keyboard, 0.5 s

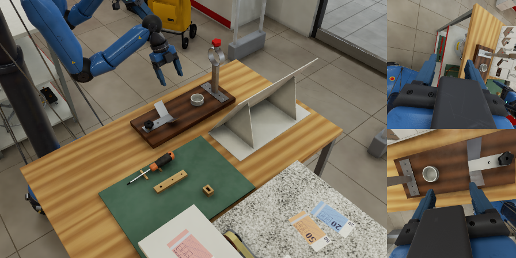R -97 897 1153, 28 94 -21, -78 10 -61, 74. L -220 811 1500, 58 82 0, 59 -42 -69, 62. Base. Camera 1073, -1 72 69, 100 1 0

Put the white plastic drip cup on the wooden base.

R> a2 r1
